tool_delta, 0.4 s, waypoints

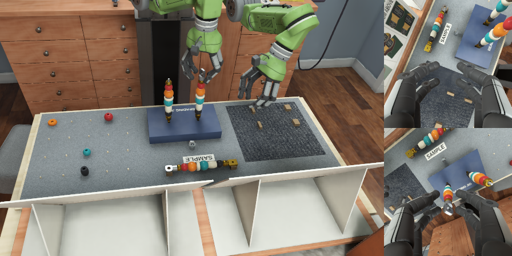R 57 521 736, 0 100 0, -95 0 32, 29, tips 18 -22 146, 18 22 146, -18 22 146, -18 -22 146. L 210 578 700, -37 90 -21, -49 0 87, 31, tips 18 23 147, 18 -23 147, -18 -24 146, -18 24 147. Base. Camera 757, 4 71 70, 100 -6 0

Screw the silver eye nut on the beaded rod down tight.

R499495500501500465501t500500500i500500500m500500500r500499500 L500500500500500500501t500500499i500500500m500500500r500500500 B500500500
